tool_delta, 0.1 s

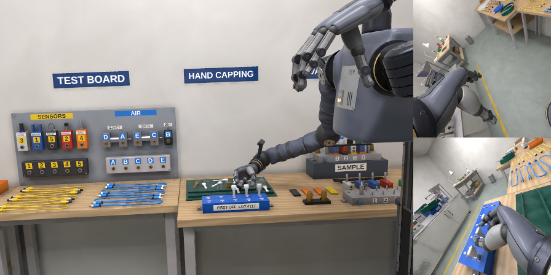R 139 429 1411, 5 35 -93, -100 -1 -6, 18, tips 15 24 125, 15 70 125, 6 44 72, -10 40 66, -22 39 59. L 213 20 635, 0 100 0, 100 0 2, 96, tips 15 12 123, 21 -106 124, 4 -106 125, -13 -107 122, -28 -104 102. Base. Camera 505, -1 17 99, 100 4 0

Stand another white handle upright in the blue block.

R517499493t500500500i500500500m500500501r500500500l501500501 L500500500 B500500500
